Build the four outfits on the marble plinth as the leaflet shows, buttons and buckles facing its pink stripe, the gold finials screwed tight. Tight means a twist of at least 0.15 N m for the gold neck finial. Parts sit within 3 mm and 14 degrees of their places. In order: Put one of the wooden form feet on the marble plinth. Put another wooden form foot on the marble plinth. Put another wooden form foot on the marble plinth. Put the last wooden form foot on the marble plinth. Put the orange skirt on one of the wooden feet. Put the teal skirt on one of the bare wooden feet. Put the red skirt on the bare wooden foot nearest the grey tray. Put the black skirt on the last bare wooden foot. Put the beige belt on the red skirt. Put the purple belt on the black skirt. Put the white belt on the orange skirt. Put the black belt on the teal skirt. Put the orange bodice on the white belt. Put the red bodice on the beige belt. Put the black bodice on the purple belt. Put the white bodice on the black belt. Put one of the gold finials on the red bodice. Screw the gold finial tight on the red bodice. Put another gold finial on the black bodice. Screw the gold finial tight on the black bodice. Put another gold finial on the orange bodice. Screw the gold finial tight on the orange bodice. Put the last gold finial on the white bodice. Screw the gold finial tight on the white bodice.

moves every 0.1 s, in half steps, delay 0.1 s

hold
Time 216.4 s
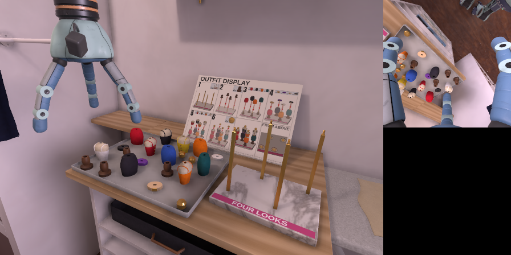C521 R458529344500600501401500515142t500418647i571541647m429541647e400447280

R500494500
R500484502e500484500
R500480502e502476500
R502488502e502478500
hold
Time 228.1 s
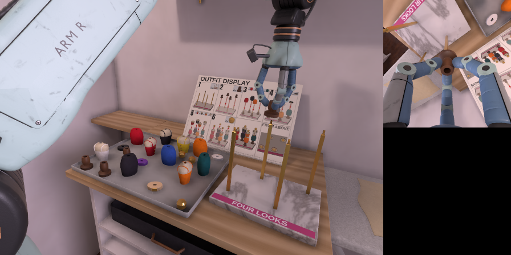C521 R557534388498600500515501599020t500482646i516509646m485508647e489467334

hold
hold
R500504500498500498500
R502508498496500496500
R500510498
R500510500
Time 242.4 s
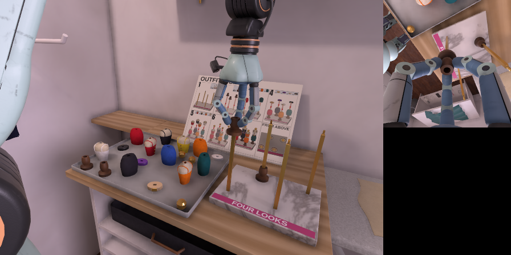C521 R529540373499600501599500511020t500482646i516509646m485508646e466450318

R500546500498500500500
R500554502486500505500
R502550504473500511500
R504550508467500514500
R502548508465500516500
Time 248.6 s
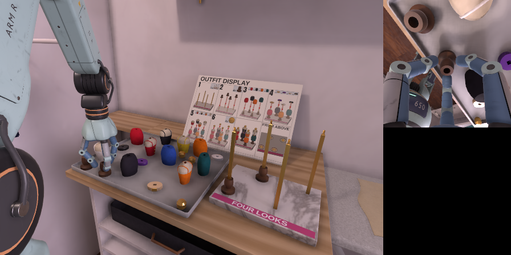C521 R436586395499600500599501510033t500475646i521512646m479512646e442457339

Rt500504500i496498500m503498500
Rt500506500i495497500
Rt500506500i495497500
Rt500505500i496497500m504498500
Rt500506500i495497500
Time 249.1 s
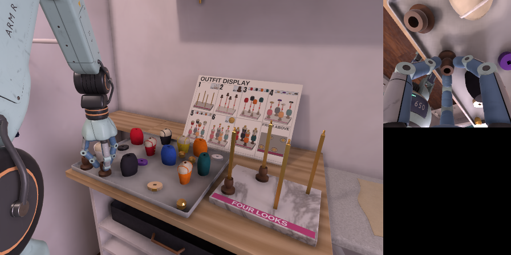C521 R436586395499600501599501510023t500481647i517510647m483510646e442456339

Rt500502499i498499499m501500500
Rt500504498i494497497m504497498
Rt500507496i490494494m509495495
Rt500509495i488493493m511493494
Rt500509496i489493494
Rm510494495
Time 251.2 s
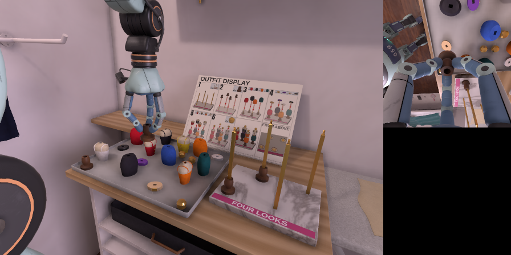C521 R476549382499600501588501548020t500483646i515509646m483509646e449445310

R598466469500470498500
R598468469500472498500i490493495m511495495
R600470468498472498500
R600472468498470498500
R602474470498470498500
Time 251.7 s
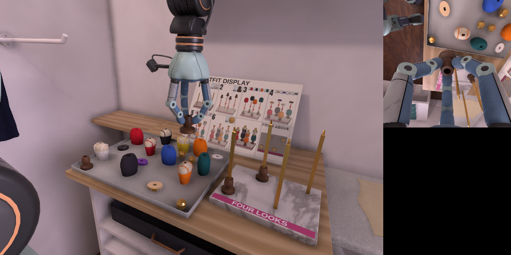C521 R503539373500600501572500570020t500483646i515509646m484510646e452445309

R602478470498472498500
R602480468498472498500
R604480468498472498500
R602482468500474498500
R602486468500478498500
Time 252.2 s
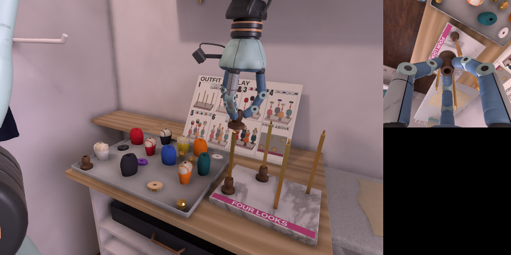C521 R531533364500600500551500586020t500483646i515509646m484510646e461448313

R600490468498484498500
R588496473498490498500
R571502478
R545512486500498498500
R516522495
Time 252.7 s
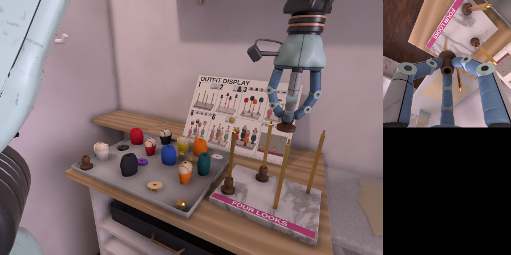C521 R554531357500600500541500591020t500483646i515509646m484510646e476453317

R502516498
R500506500
hold
hold
R502500498
R504500496500500502500
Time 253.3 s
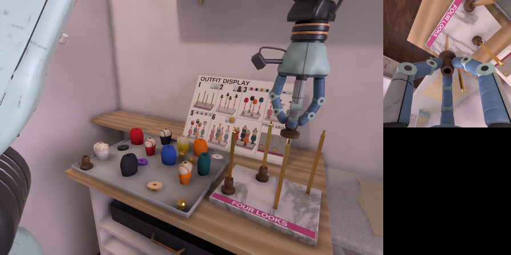C521 R555534356501600500540500591020t500483646i515509646m484510646e478454317

R504502496
R502506500500500502500i489495495m510493495
R500510500
R500512500
R500512500
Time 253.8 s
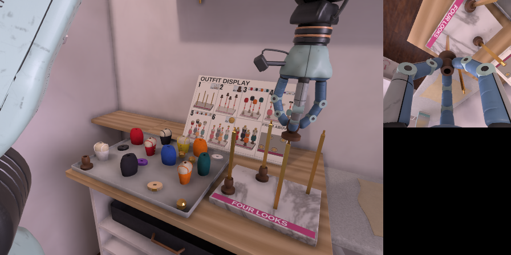C521 R556536356500600500540500591020t500483646i515509646m483509646e479454317

R500512500
R500512500t500506497i492494495m509495495
R500510500t500505498i493495497m508496497
R500510502
R500512500i493496497
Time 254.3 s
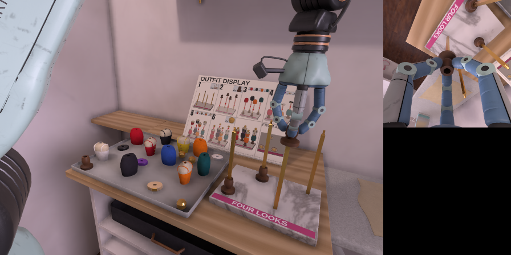C521 R556539356500600500540500591020t500482647i515509647m484509646e480455318

R500510500
hold
hold
hold
R500524500
R500548500502500498500
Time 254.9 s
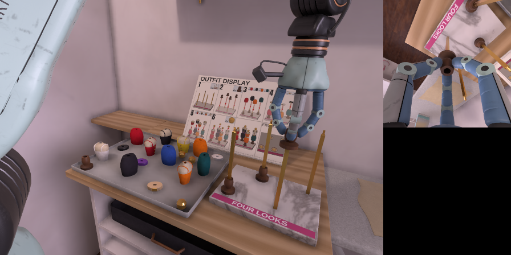C521 R556540356500600500540500591020t500482647i515509647m484509646e480455318

R498554500514500495500
R496552498529498490500
R496550494535498486500t500507497i492496496m508496496
R496550496535500484500t500508497i491495496m509496495
R498548498535502484500t500509496i490494495m510495494
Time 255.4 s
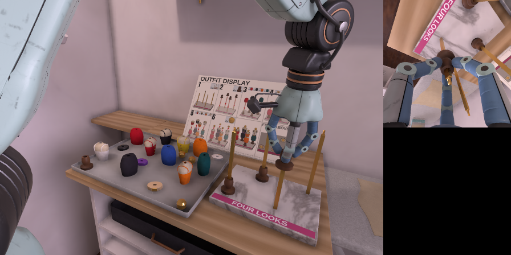C521 R555554356506598517539482590020t500482647i515509647m484509646e479453315

R498548498535500486500m511495494
R498550498535500486500
R498550498533500486500t500507497i493495496m510495495
R502554500521500489500t500508497i492495495m511494494
R502560504
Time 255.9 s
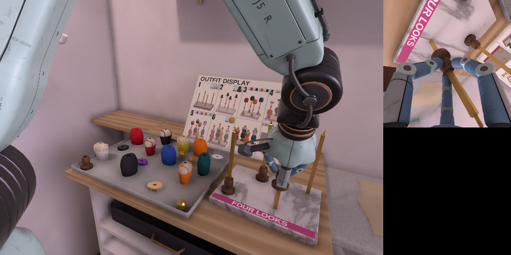C521 R555567355519587546535450579019t500483646i514508646m483510646e481453311

R502560506t500506498i492495496m510494495
R502552506t500507498i491495496m511493494
R502538506
R502526506t500505498i493496496m509495495
R502514506t500502499i498499499m503498499
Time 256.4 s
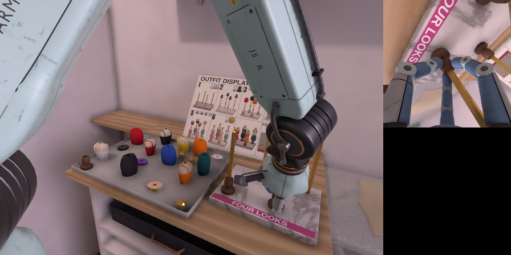C521 R555581354521585548534448578019t500483646i515508646m483509646e490458314

R502506506t500499500i501500500m499501500
Rt500496500i503501500m497501500
Rt500494500i504502500m496502500
Rt500491500i508505499m493504500
Rt500492501i506504500m496502500
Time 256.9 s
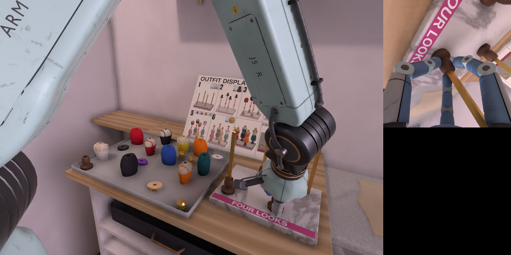C521 R555583355521585548534448578026t500479646i517510646m481511646e491459314

Rt500495501
Rt500499501
hold
Rt500501500
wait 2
R497482490t500499500i501500500m499501500
R491462477
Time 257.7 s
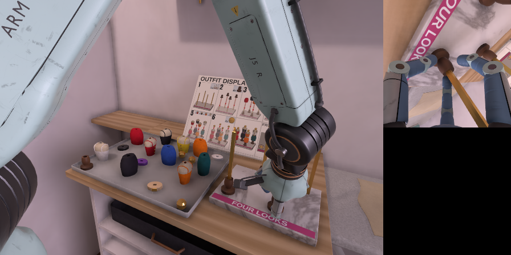C521 R555583355521585549534447578038t500473647i523514646m477513646e491459314

R484446469
R478438469500502500500
R457442482498504504500
R436452498498508506500
R417464517499514510500
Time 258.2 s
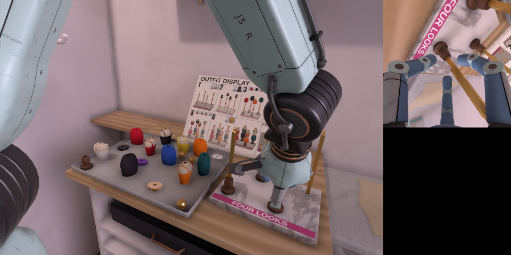C521 R549569348521585548536448577040t500472647i524514646m476514646e478451309

R406472529499522516500
R404482535497530522500
R404488537495536524500
R404490541495540526500
R404492541495542526500
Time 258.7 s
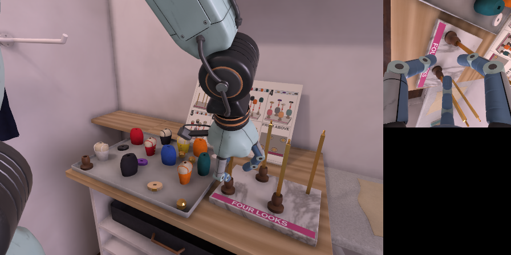C521 R524562356519589541560456567040t500472647i524514646m476514646e455445305

R404496541495542526500
R405498543495544524500
R405500543495546522500
R405500545493546522500
R403502547493546522500
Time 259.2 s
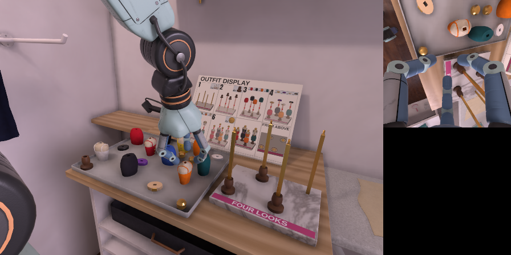C521 R498561367514594530589474537040t500472647i524514646m476514646e445444300

R403504547493546520500
R405506547493546518500
R403506547491548518500
R403508547491548516500
R405510547491546516500
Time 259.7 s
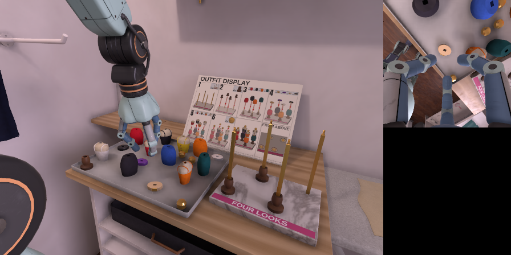C521 R471562379509598518600491495040t500472647i524514646m476514646e446444304

R405512547491546516500
R405512547491548514500
R405514547489546511500
R403516547489544509500
R403518547492538508500
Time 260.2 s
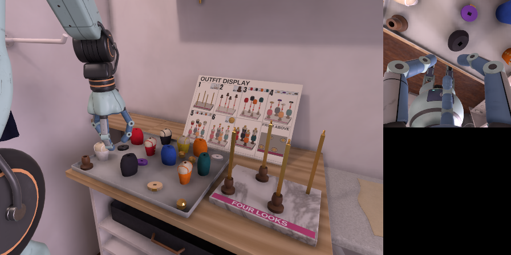C521 R445565391504600507589500454040t500472647i524514646m476514646e445448319

R407518545494528506500
R416520541496518506500
R428522536498510504500
R455526521
R479526509500502502500
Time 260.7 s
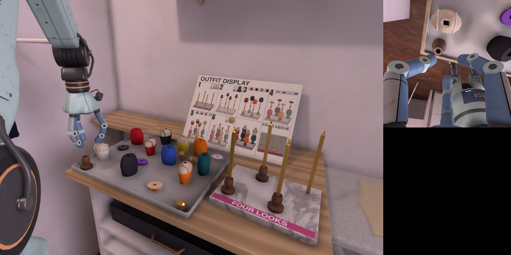C521 R421570403501600500575499434040t500472647i524514646m476514646e437454335

R494516502
hold
hold
hold
R500518502
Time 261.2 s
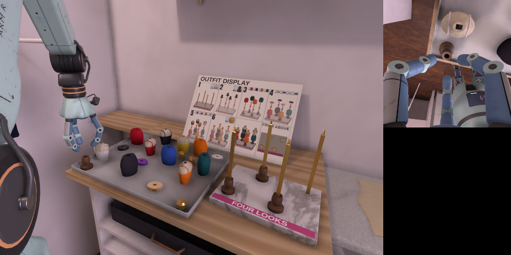C521 R418573404500600500574500433040t500472647i524514646m476514646e436456338

R500536502
R498546502
R498546502t500503500i498499500m502498500
R498538500t500504499i496498499m503498499
R500526500t500503500i498499500m502498500
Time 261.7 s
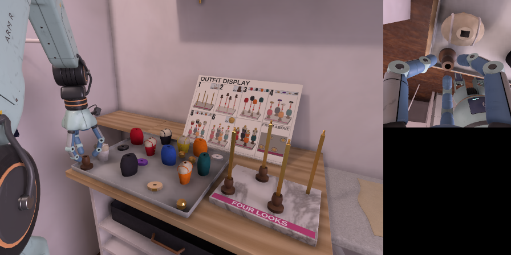C521 R418584404500600500574500433038t500473647i523513646m477514646e434460343

R500512500t500503499i497498499m503498499
Rt500500501i500500501m500500501
hold
Rt500504501i497498501m503499501
Rt500506500i496498500m504498500
Rt500506500i495497500m504497500
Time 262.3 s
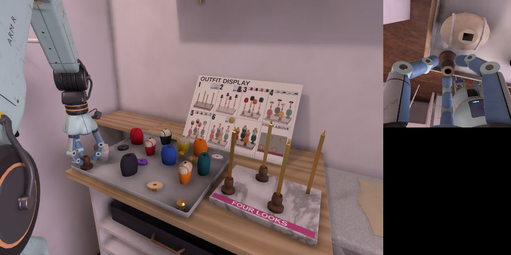C521 R418586404500600500574500433030t500478647i520511647m480512647e434461345

Rt500506500i495497500m504497500
Rt500506500i495497500m504498500
Rt500502499i498499499m501500499
Rt500504497i494497497m505497497
Rt500507496i490494494m509494495
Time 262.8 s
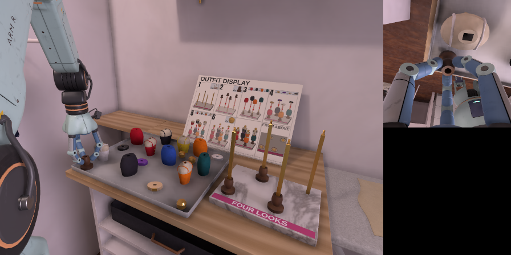C521 R418586404500600500574500433022t500483647i516509647m482510647e434461345

Rt500509495i488493493m512493494
Rt500509496i489493494
hold
hold
R502478500m512495495
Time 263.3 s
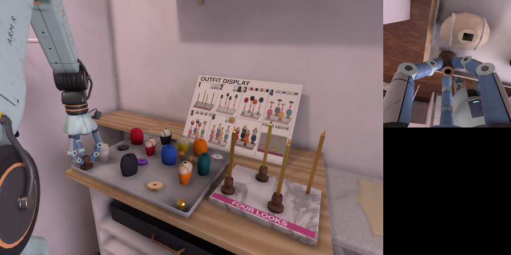C521 R418586404500600500574500433019t500484646i515509646m483509646e434461345

R508452498
R530430494
R555422489
R573428484498504500500
R585436483498506500500
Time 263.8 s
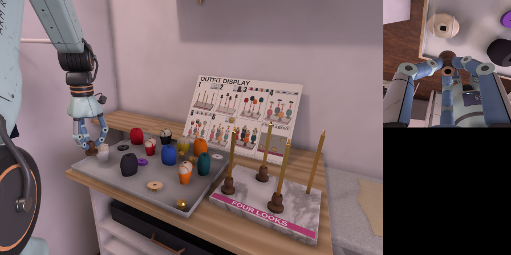C521 R427570403500600501574501433019t500484646i515509646m483509646e438455336

R591444481498508500500
R597450481498510500500
R599456482498510498500
R601458482498510498500
R603462480500510498500
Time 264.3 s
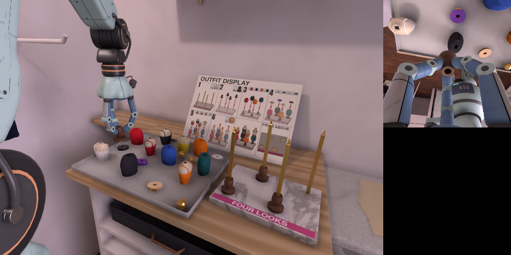C521 R452556397499600500568500427019t500484646i515509646m483509646e446449323

R603464480500510498500
R605466480498510498500
R605470482498510498500
R605472482498510498500
R603474480498510500500
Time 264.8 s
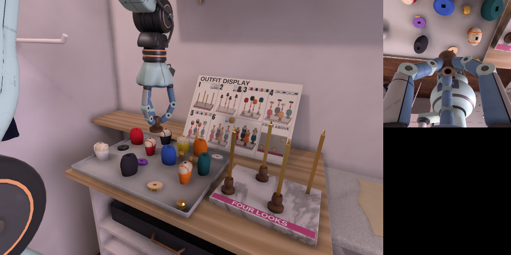C521 R481546392499600500561500421019t500484646i515509646m483509646e452448318

R605476480498512500500
R607476482498512498500
R607476482498510498500
R605480480498510498500
R605480480500510498500t500508497i489495495m511494495
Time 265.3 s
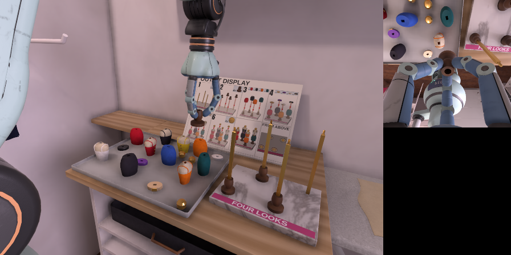C521 R510539386499600499553500415019t500484646i515509646m483509646e459449320

R607480480500510498500
R607482480498510498500
R607484480498510498500
R607484480498510498500
R607486480500510498500
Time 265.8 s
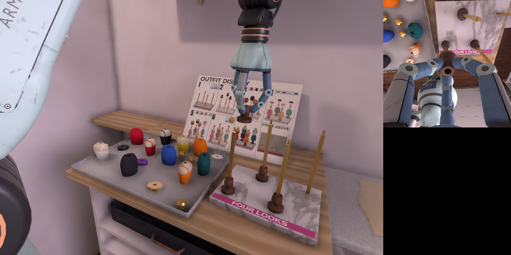C521 R539534380499600498544499410019t500484647i515509646m483509646e473455325

R607488480500510498500
R607488480498508498500
R605490480498506498500
R605494480500506498500
R597498481
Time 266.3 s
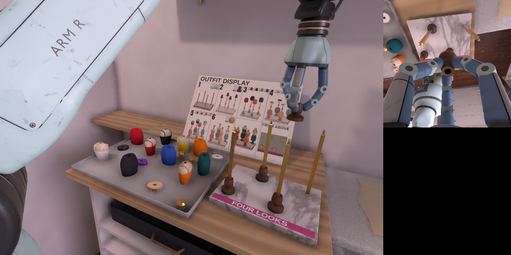C521 R569531375499600498537498407019t500484647i515509646m483509646e493467329

R581504485500502500500m512494494
R549514491
R520522497
R504514500
hold
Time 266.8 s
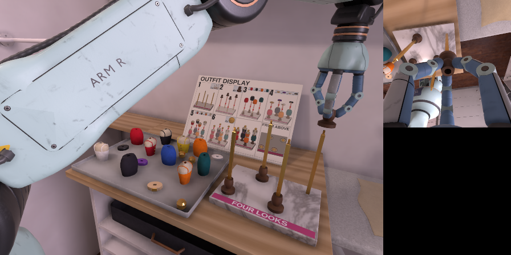C521 R584534372499600498536498407019t500484647i515509646m483509646e508482331

hold
R500502500
R498506500502500498500
R498508500
R498508500
R500510500
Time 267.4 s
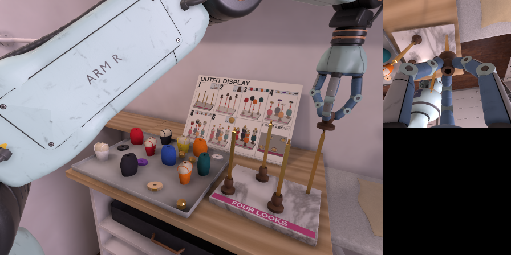C521 R583535372500600499536499407019t500484647i515509646m483509646e507480331

R500510500i489493494m513495494
R500510500
R500508502
R500510500
R500510500
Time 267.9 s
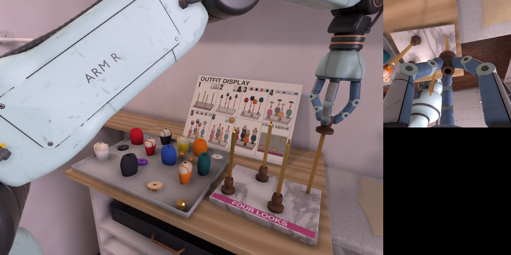C521 R583538372500600499536499407019t500484647i515509646m483510646e507480331

R500510500
R500510500
R500508500
R500506500
hold
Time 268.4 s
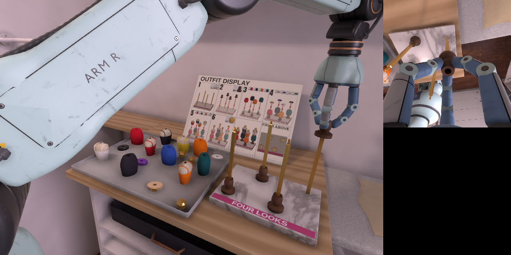C521 R583540372500600499536499407019t500484647i515509646m484510646e507480331

hold
hold
R500524500
R500548500
R500556504486500495500i489495494m512494494
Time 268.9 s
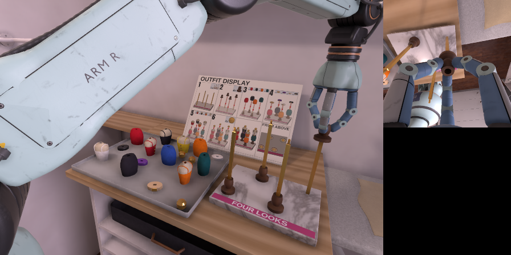C521 R583544372500600499536499407019t500484647i515509646m484510646e507479331

R500552506473500488500
R498550508467500486500
R498550506465500486500
R500548506465500486500
R500548506465498486500
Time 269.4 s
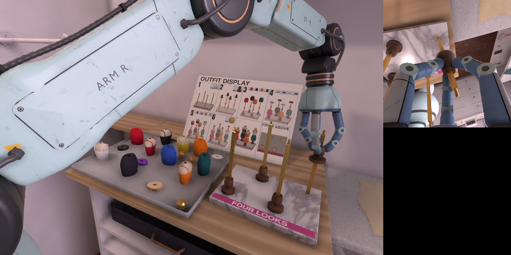C521 R583559372510596473534471411019t500485646i515509646m483510646e506485339

R500548506465498486500
R500552506467500486500
R500554504480500491500
R500558500492500496500
R500558498t499505498i490495496
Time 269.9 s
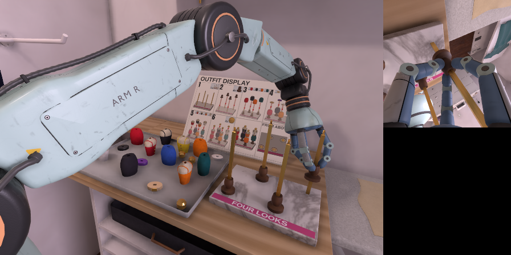C521 R583572373519585450531447421018t500486646i514509645m482510647e506497349

R502554498
R502540498t499505498i490496496m515494493
R500526498t500504498i493498497m511496495
Rt500501500i498499499m504499499
R502504498t500499500i501500500m499501500
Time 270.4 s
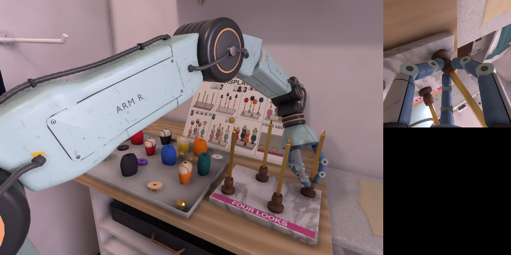C521 R583583373520584450530446421018t500486645i514509646m481510647e507502351

Rt500496501i503501500m498501500
Rt500494500i505502500m496502499
R500502498t500488500i508505500m493504499
Rt500489500
Rt500493500m499501500
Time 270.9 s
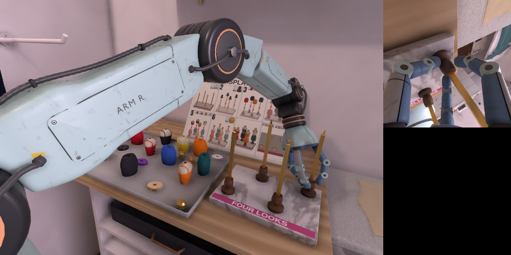C521 R583583373519584450530446421034t500477646i520512646m476513646e508503351

Rt500498501i502501501
hold
Rm502500500
Rm501500500
hold
R500496502t500494500i505503500m495503501
R495482510506498498500t500491500i508505500m492504501
R491464520510496495500m493504500
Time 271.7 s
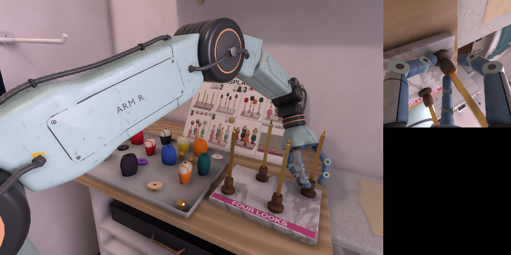C521 R583583373519584450530446421041t500471647i524514647m476514647e507502351

R486448527517496491500
R484438535519496491500
R482424543512498495500
R481416551506498498500
R479412555
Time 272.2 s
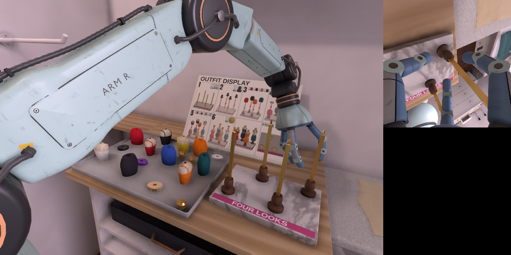C521 R579568381526588462530455416057t500464647i531518647m469518647e501490349

R475410553504500502500
R467414552508500504500
R457424554512498505500
R441444557516498507500
R425466558520498509500
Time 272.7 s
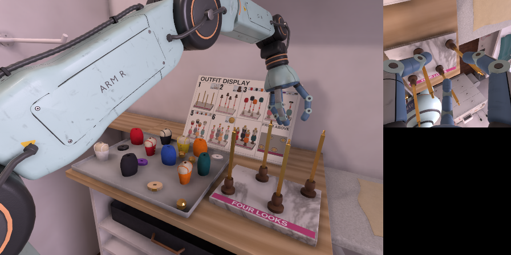C521 R571545397525591468532461414057t500464647i532518647m469518647e496489352

R415492555522498509500
R411510551522496509500
R411526547522496509500
R411536545521496511500
R416544541521496511500
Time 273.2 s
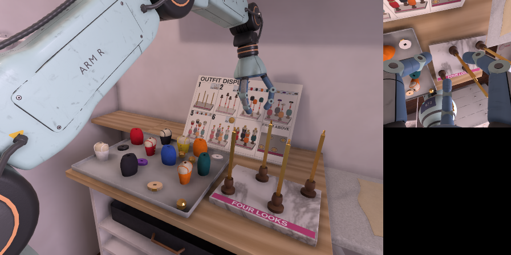C521 R548544412519597487537481409057t500464647i532518647m469518647e484477351

R418550541522498509500
R420554540522498509500
R420556538520496509500
R426558536516496509500
R434558532510498509500
